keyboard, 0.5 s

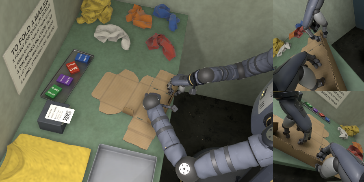R 279 1201 890, -6 100 -2, -88 -4 48, 3, tips 12 39 122, 21 58 124, 5 57 122, -11 42 56, -22 42 51. L 177 1229 809, 0 100 0, -23 0 -97, 36, tips 15 -22 124, 24 -72 126, 6 -73 125, -10 -40 66, -21 -39 60. Base. Camera 1246, 6 80 60, 100 -7 0

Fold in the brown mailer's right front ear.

R> d4 w21 z24 thumb 2 -15 2 index 2 13 1 middle 1 8 2 ring 0 -2 6 little 1 -2 5 L> r1 w1 z6 middle 0 1 0
